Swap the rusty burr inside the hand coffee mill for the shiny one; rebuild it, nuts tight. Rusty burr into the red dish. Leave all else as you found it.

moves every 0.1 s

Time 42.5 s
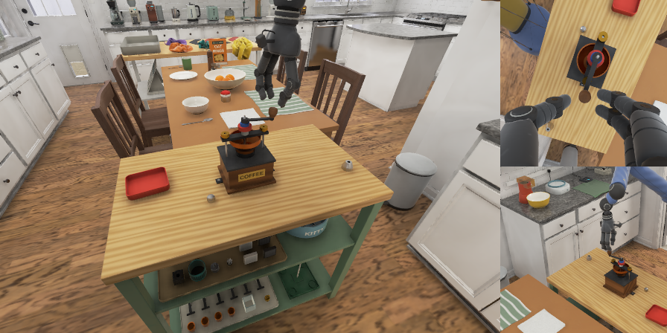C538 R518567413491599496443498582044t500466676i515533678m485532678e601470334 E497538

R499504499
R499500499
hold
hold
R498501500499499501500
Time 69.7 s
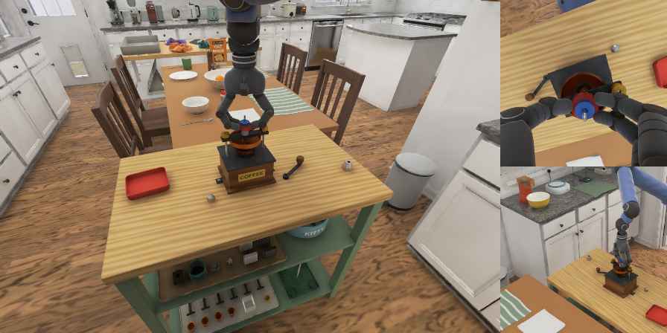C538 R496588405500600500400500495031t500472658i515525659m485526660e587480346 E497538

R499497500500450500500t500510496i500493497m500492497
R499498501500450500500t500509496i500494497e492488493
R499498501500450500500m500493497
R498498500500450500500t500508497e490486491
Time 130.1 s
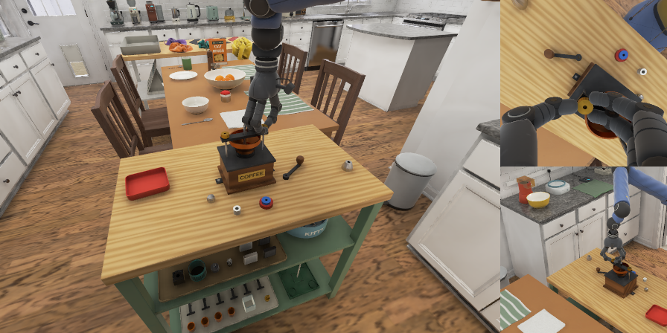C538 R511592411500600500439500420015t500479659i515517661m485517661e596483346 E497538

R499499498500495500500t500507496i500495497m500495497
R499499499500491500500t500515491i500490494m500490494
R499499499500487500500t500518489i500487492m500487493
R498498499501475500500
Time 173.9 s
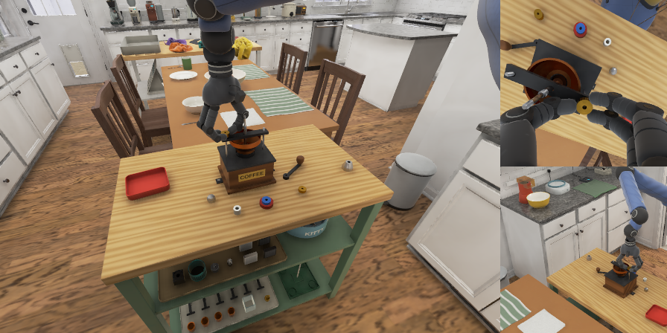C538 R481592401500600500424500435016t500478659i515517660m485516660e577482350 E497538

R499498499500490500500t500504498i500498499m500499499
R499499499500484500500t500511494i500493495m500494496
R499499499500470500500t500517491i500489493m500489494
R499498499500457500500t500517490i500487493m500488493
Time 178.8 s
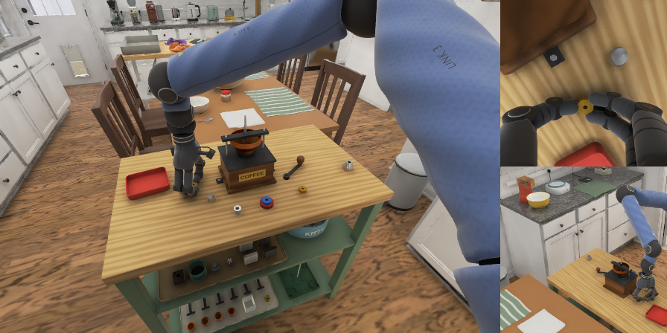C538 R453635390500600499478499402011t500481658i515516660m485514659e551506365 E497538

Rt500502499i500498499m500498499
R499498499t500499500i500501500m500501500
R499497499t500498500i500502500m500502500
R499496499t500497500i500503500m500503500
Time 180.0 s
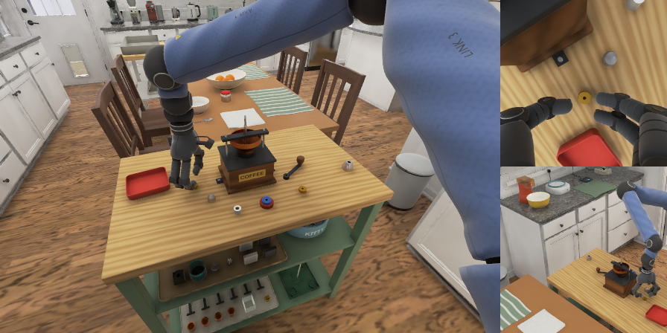C538 R453626390500600499478499402034t500471659i515528660m485527660e553502363 E497538

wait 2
Rt500500501m500501501
Rt500492509i500509508m500509509
Rt500474518i500529518m500529518
Rt500453518i500544518m500543518
Rt500450509i500547509m500547509
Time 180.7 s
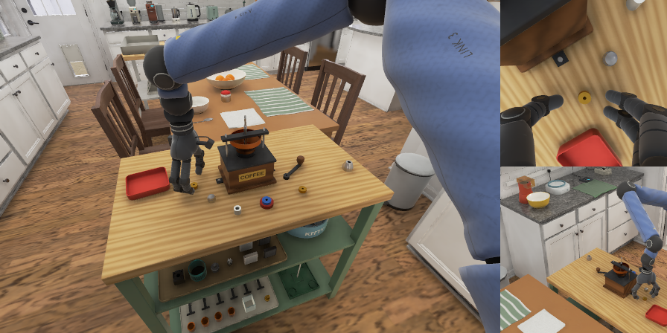C538 R453626390500600499478499402088t500444677i515555678m485555678e553502363 E497538

Rt500466500
Rt500482497i500517498m500518498
Ri500509498m500509498
Rt500497499
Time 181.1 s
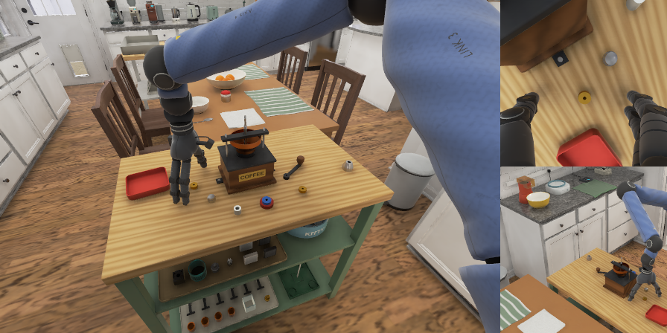C538 R453626390500600499478499402152t500408677i515588679m485588679e553502363 E497538

R500497499t500505499i500496499m500496499
R502492500501499500500t500512500i500488500m500489500
R507484502501497500500t500512500i500488500m500489500e505489495
R514472504500495500500t500511500i500489500m500489500e511481491
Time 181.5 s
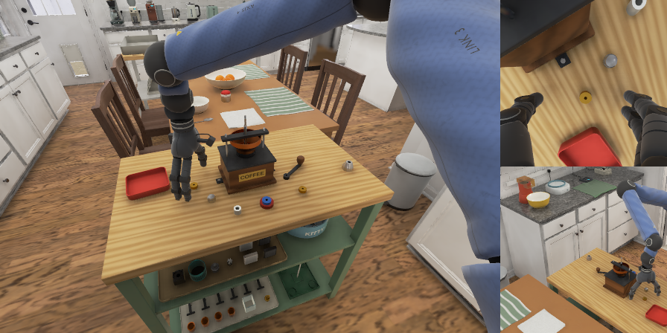C538 R455623391500600500480500402138t500419677i515578678m485579679e554499361 E497538

R520462506500492500500t500507500i500491500m500490500
R526458508500490500500t500506500i500496500m500496500
R529458510499489499500t500505500i500496500m500496500
R532460511499488499500t500498500i500497500
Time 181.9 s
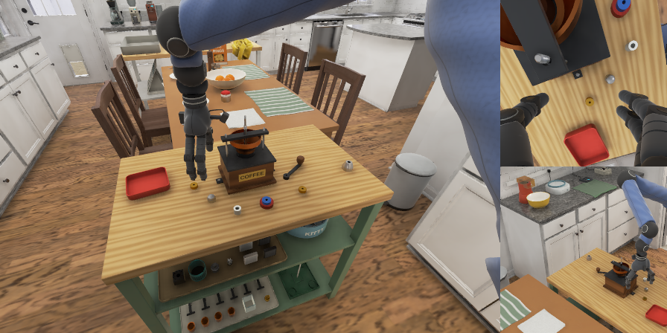C538 R466606394500600500494500400121t500428677i515571678m485571679e564488355 E497538

R534463512500487500500t500509502i500488501m500488501e524475482
R537466512500486500500t500501500i500499500m500501500
R540469513500485499500t500512500i500492500m500493500
R541476514500484499500t500498498i500505499m500504499
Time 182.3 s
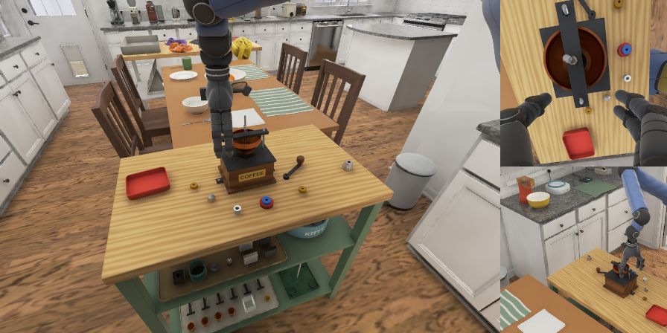C538 R482592400500600500515500401110t500432678i515565679m485566679e576477347 E497538

R539485513500485499500t500497499
R529496510500489500500
R518507506500493500500
R508514502500496499500
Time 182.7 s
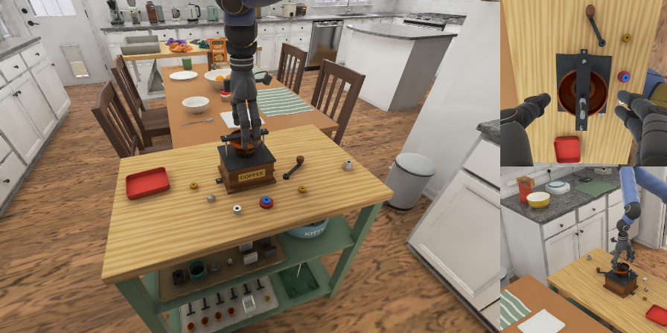C538 R495590405499600500532500405116t500430677i515568678m485568678e584476344 E497538

R502516500e498507506
R499512499e498505505
R499506498
hold
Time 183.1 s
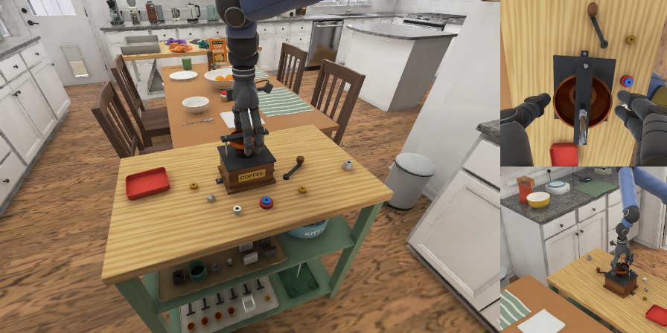C538 R496596405500600500533500406116t500430677i515569678m485569678e584478346 E497538

hold
hold
R499499499t500502500i500499500m500499500
Rt500511500i500490500m500491500
Rt500513500i500487500m500488500
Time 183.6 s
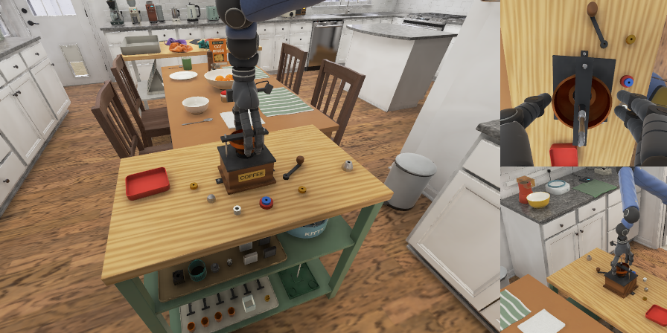C538 R496596405500600500533500406111t500433677i515566678m485566678e584478346 E497538

Ri500487500m500488500
Rt500495500i500501500m500501500
Rt500499500i500500501m500501500
Rt500507500i500495500m500496500
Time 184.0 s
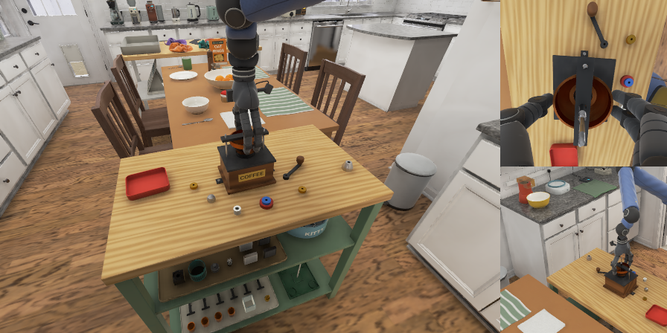C538 R496596405500600500533500406101t500436677i515559678m485560678e584478346 E497538

Rt500517500i500486500m500487500
Rt500516500m500487500
Rt500517499i500486499m500488499
hold
R499496499
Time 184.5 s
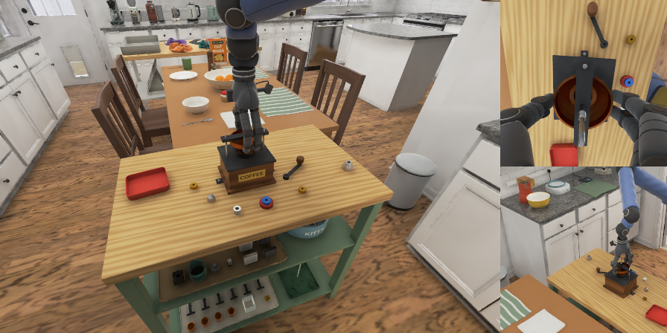C538 R496596405500600500533500406092t500440677i515555678m485555678e584478346 E497538

R499491499
R499482499
R499473499
R498466499
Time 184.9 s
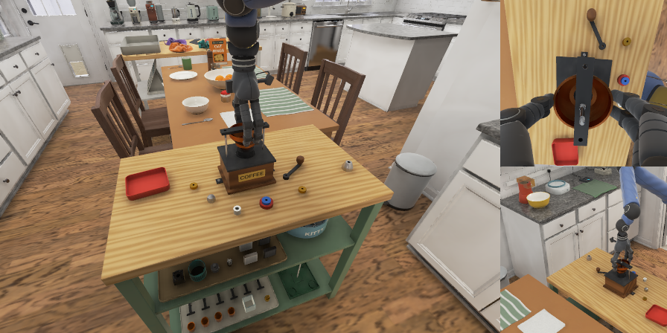C538 R496588405500600500533500406092t500440677i515555678m485555678e584475343 E497538

R498464499
R499464499e495485488
R499466499e494485487
R499465500e493485488
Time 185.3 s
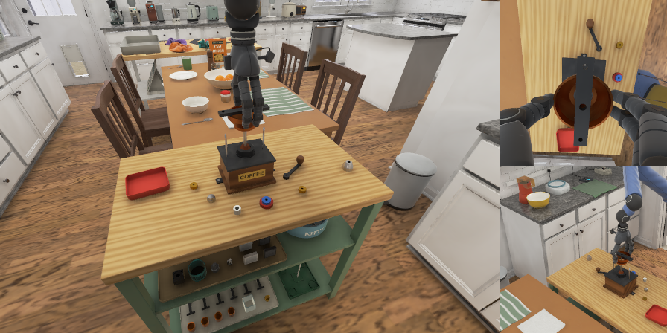C538 R496573405500600500533500406092t500440677i515555678m485555678e583468338 E497538

R499466500e493486489
R500470500e494489491
R500477500e495492493
R502484504e495496497
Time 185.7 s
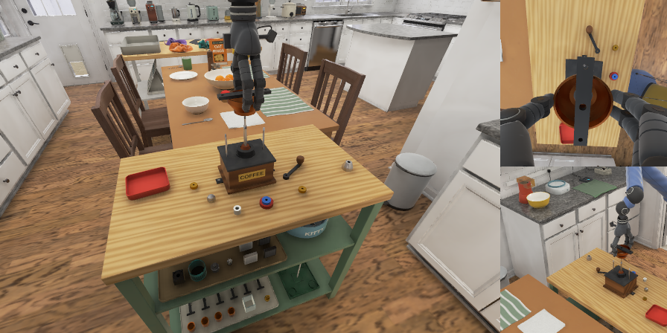C538 R496563405500600500533500406092t500440677i515555678m485555678e581462333 E497538

R505490510e495499500
R510499517e497504505
R515508525e498509510
R518518530e500515514
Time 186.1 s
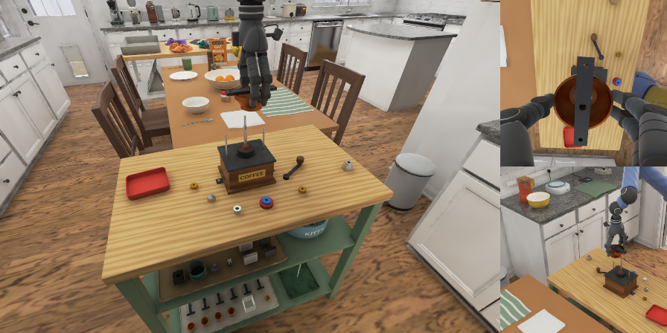C538 R502564415500600499533499406092t500440677i515555678m485555678e579463334 E497538

R519526532e500520517
R520531532e501523519
R520534531e502524520
R518536529e502525521
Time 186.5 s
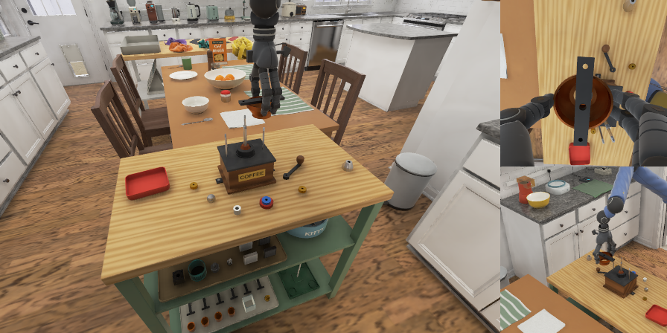C538 R511579429500600499533499406092t500440677i515555678m485555678e580472342 E497538

R517538527e502527521
R515540524e502528520
R514542523e503532521
R511544519e508540524
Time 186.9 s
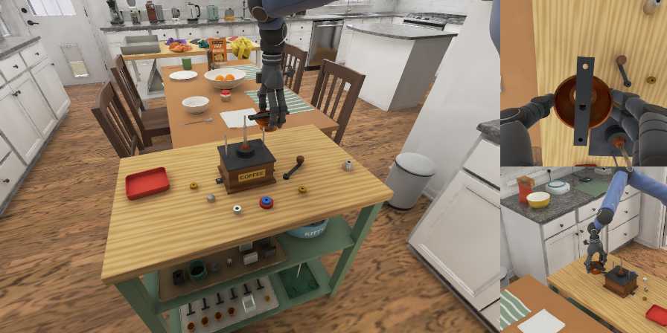C538 R517597440500600499533499406092t500440677i515555678m485555678e580483350 E497538

R510546517e508542524
R508545513e505535519
R506542509e504532516
R502535504e508534515
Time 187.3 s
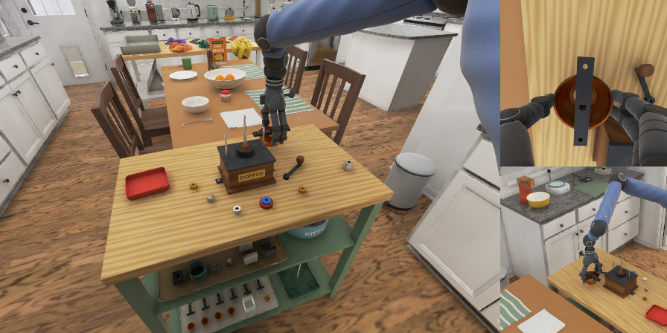C538 R521617445500600499533499406092t500440677i515555678m485555678e583498358 E497538

R501526501e508530512
R500516499
R499507498
R498500499
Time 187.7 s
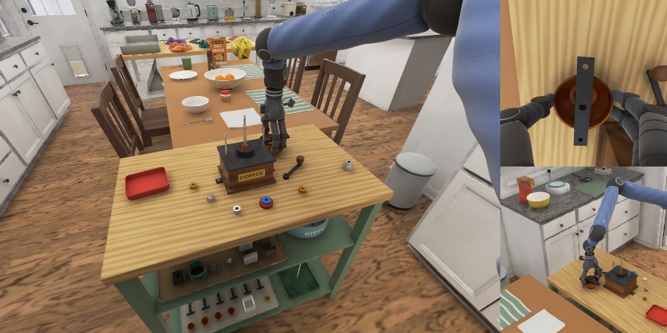C538 R521624445500600500533500406092t500440677i515555678m485555678e585506361 E497538

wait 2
Rt500515499i500487499
R500499499t500507500i500494500m500495500
R499498499t500499500i500501500m500501500
R499497499t500499500i500502500m500502500
R499496499t500498500i500503500m500503500
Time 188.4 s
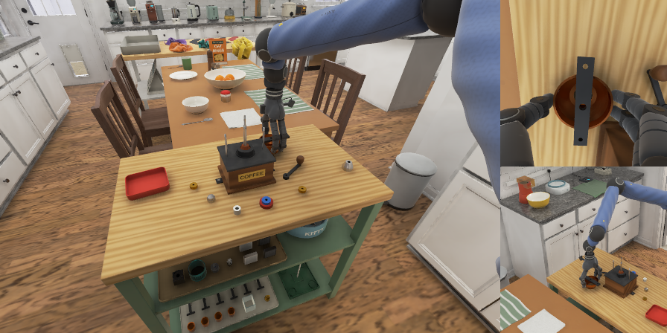C538 R521624446500600500533500406096t500438677i515557678m485557678e585506361 E497538

R499494498t500497500i500503500m500504500
R499492498t500492500i500509500m500509500
R500486499t500491500i500511500m500511500
R500481499t500494500m500508500
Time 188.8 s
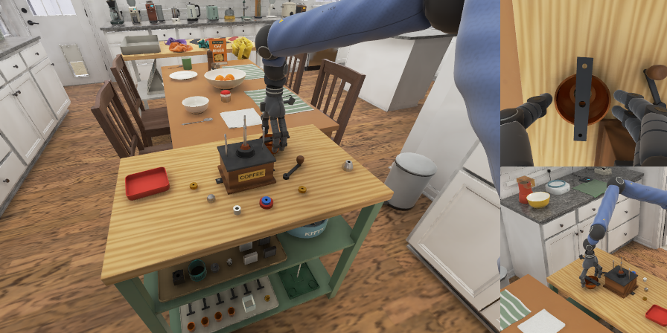C538 R521621445500600500533500406111t500431677i515565678m485565678e585504360 E497538

R499482499t500498500
R499487499
hold
hold
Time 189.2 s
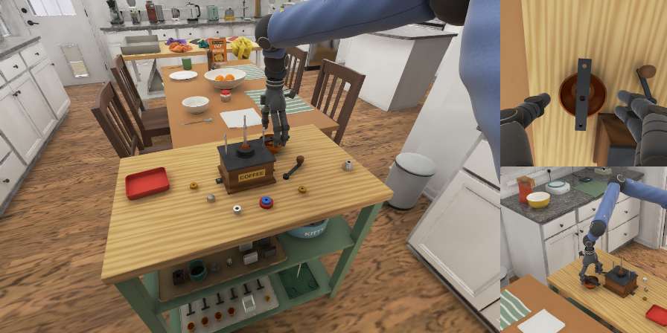C538 R521615446500600500533500406116t500430677i515569678m485569678e585501359 E497538

hold
R498492497t500511500i500492500m500492500
R496483494t500514500i500488500m500488500
R492471489i500488500m500488500
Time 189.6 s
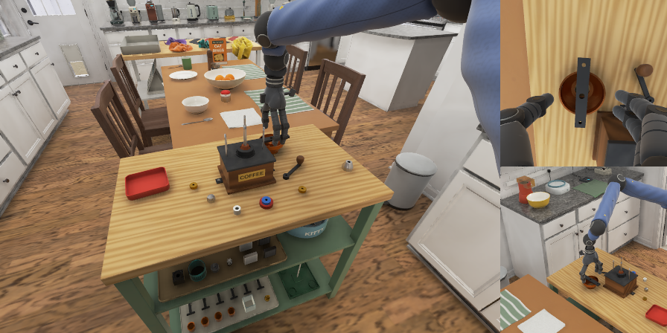C538 R520612444500600500533500406101t500438677i515562678m485562678e585500358 E497538

R490462484i500488500m500488500
R487456481t500502500i500488500m500488500e496476488
R486454479t500503500i500495500m500495500e495474486
R484455475t500506500i500495500m500495500
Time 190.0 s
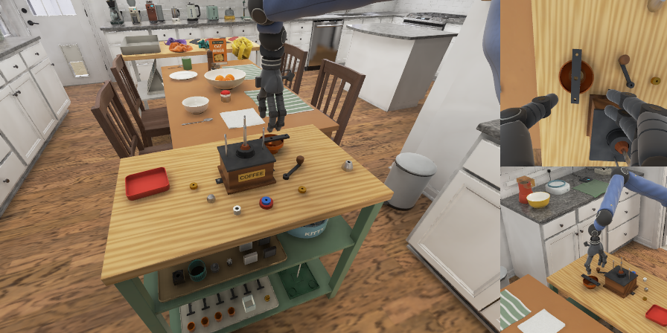C538 R515595437500600500533500406083t500444677i515549678m485549678e585489353 E497538

R482458473t500509500i500496500m500496500e492472483
R480461470t500500499e490468480
R478465467t500504499i500493499m500493499e492473482
R477474464t500502500i500499500m500499500e497483487
